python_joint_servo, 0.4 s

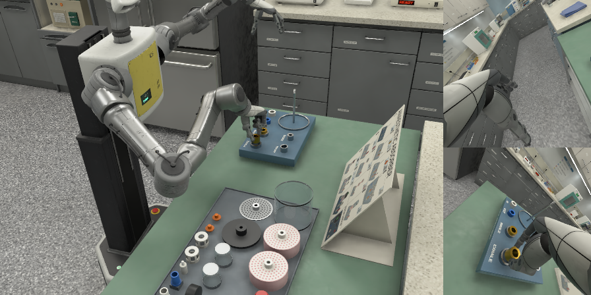R joints 55 42 -57 130 53 -72 20, 531 -5 86, 14 -4 -99, 36 93 1, 14, tips 15 29 134, 17 70 136, 7 48 68, -11 45 60. L joints -6 80 38 132 73 -99 50, 443 540 275, 0 -1 -100, -93 -36 1, 104, tips 9 10 133, 25 -112 135, 7 -113 135, -11 -113 131. Torso joints 697. Base. Camera 888 -1304 954, -29 77 -56, 95 31 -7
right.servo_j([0.965, 0.730, -0.990, 2.273, 0.918, -1.260, 0.354])
right.gripper.move(0.014)
right.move_thumb(0.015, 0.029, 0.134)
right.move_index(0.017, 0.070, 0.136)
right.move_middle(0.007, 0.048, 0.068)
right.move_ring(-0.011, 0.045, 0.060)
left.servo_j([-0.103, 1.402, 0.659, 2.298, 1.273, -1.723, 0.879])
left.gripper.move(0.104)
left.move_thumb(0.009, 0.010, 0.133)
left.move_index(0.025, -0.112, 0.135)
left.move_middle(0.007, -0.113, 0.135)
left.move_ring(-0.011, -0.113, 0.131)
torso.move(0.697)
base.move(0.000, 0.000, 0.000)

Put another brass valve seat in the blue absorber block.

right.servo_j([0.956, 0.728, -0.996, 2.267, 0.908, -1.253, 0.348])
right.gripper.move(0.000)
right.move_thumb(0.016, 0.042, 0.131)
right.move_index(0.018, 0.058, 0.132)
